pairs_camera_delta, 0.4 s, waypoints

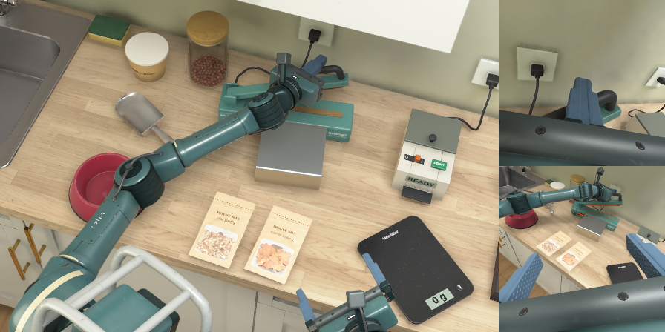R 139 183 1264, -23 -53 82, 87 -49 -7, 110. L 158 -233 1753, 59 -57 58, 81 47 -36, 0. Camera 1537, 4 -56 -83

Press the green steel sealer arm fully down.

R: position x=+0 y=+0 z=+0 | L: position x=+17 y=+27 z=+39
